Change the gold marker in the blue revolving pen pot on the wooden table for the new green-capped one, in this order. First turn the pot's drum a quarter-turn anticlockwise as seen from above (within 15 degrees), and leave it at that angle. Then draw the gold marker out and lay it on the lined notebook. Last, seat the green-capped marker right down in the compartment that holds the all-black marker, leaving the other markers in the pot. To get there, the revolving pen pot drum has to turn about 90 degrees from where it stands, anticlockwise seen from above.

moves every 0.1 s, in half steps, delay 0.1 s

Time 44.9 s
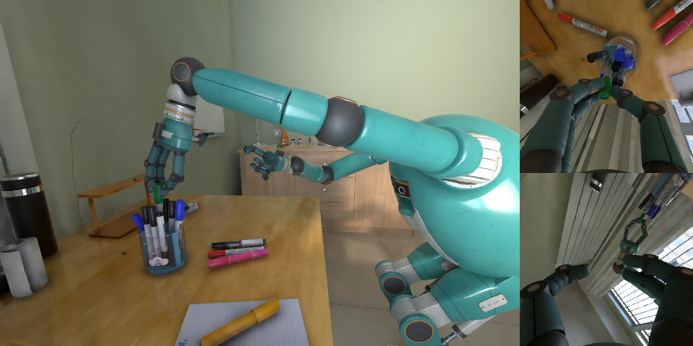C512 R490527442425472439542552425042t500470629i512529631m488529631e579568531 L444533373464593497574526438006t500513645i512490646m488489647e535502365

L496528500
L497520501
L500510500
hold
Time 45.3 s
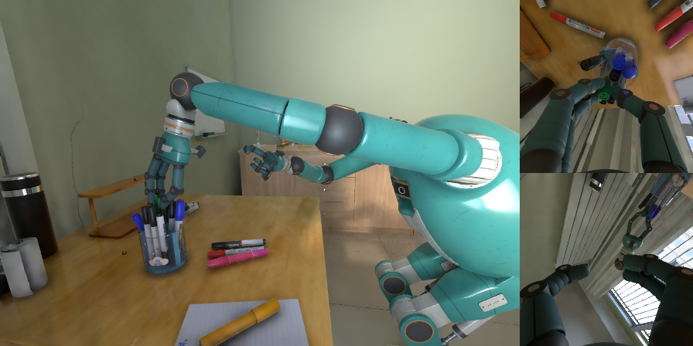C512 R490527442425472439542552425042t500470629i512529631m488529631e579568531 L444539373465593497574526438006t500513645i512490646m488489647e535506362

L500500500
hold
hold
L500504500
L499506502
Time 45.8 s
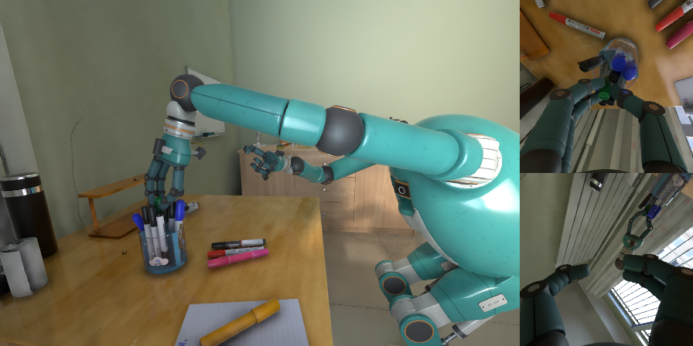C512 R490527442425472439541552425042t500470629i512529631m488529631e579568531 L444539373465593497574526438006t500512645i512490646m488489647e535506362

L498508499
L497510501
L497512501
L499512502
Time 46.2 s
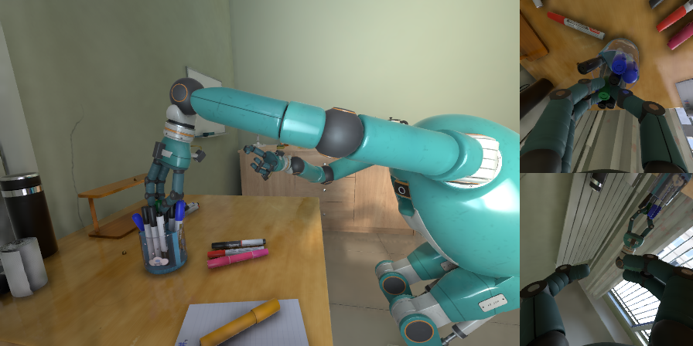C512 R490527442425472439542552425042t500470629i512529631m488529631e579568531 L443541373465593497574526438006t500512645i512490646m488489647e535507362

L500500500
hold
hold
hold
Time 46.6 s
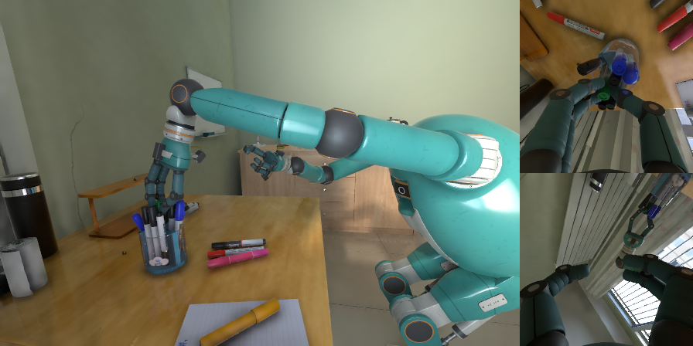C512 R490527442425472439542552425042t500470629i512529631m488529631e579568531 L443541373465593497574526438006t500512645i512490646m488488647e535507362

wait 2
L501500498t500492497i500504499m500508497
L501498498t500497499i500502500m500503499
Lt500501500i500499500m500499500
L502496501t500502500i500498500m500498500
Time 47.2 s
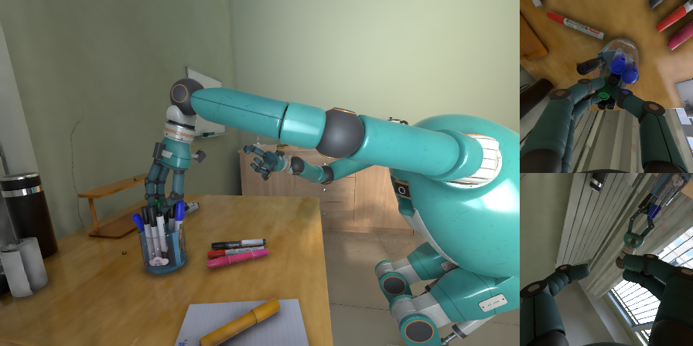C512 R490527442425472439542552425042t500470629i512529631m488529631e579568531 L443541373465593497574526438006t500512645i512489646m488488647e535507361

L504488502t500503500i500497500m500497500
L504478500t500504500i500496500m500496500
L509464500t500511500i500487500m500488500
L517452501498504499500t500514500i500484500m500486500
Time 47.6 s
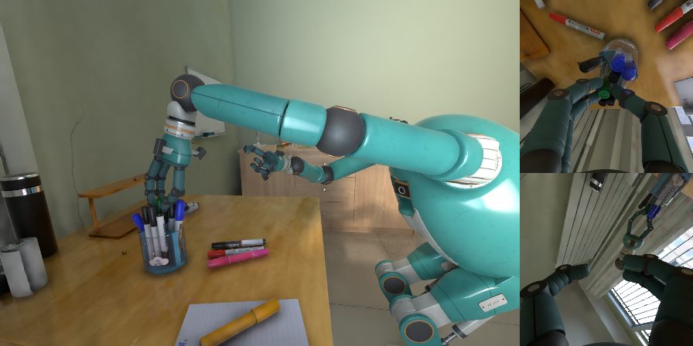C512 R490527442425472439542552425042t500470629i512529631m488529631e579568531 L444538373465593497574526438013t500516645i512487647m488485647e535506362

L530448500496512500500i500487500
L546448500492522499500
L556452501488532497500
L562456503487536499500
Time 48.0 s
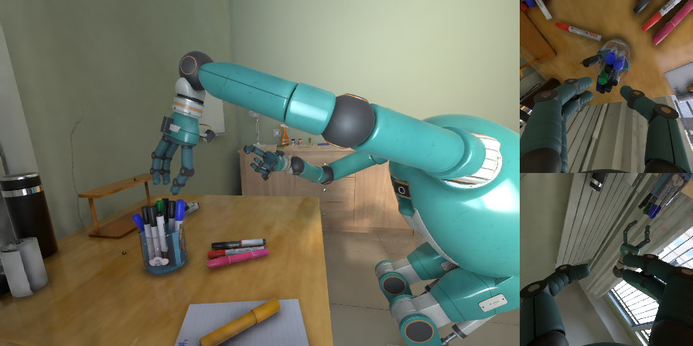C512 R490527442425472439542552425042t500470629i512529631m488529631e579568531 L449529373464593497570524433039t500529645i512473647m488472647e538501356

L553466503490530498500
L536478503493520497500
L516490503496510498500
hold
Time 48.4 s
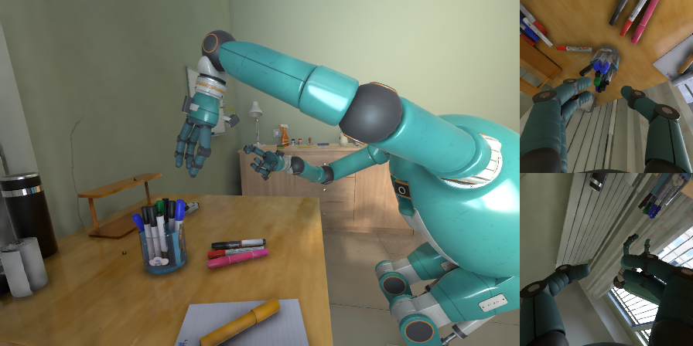C512 R490527442425472439542552425042t500470629i512529631m488529631e579568531 L462520374464593497551517416041t500530645i512471647m488471647e542499346

L500500500
hold
hold
hold
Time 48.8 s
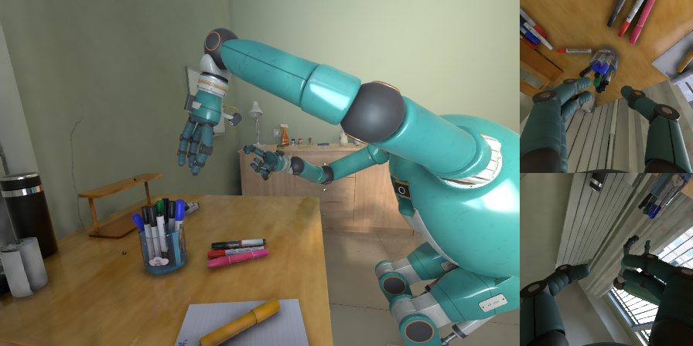C512 R490527442425472439542552425042t500470629i512529631m488529631e579568531 L462519374464593497550516415041t500530645i512471647m488471647e543499346

hold
hold
hold
hold
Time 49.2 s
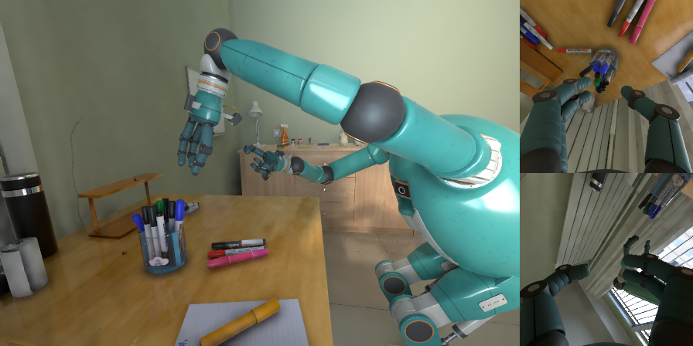C512 R490527442425472439542552425042t500470629i512529631m488529631e579568531 L462519374464593497550516415041t500530645i512471647m488471647e543499346

hold
hold
hold
hold
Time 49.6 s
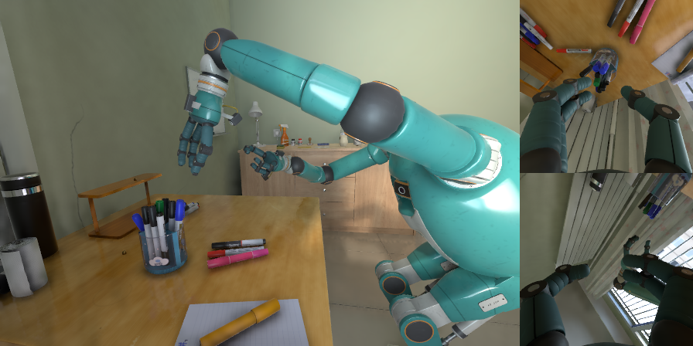C512 R490527442425472439542552425042t500470629i512529631m488529631e579568531 L462519374464593497550516415041t500530645i512471647m488471647e543499346

done
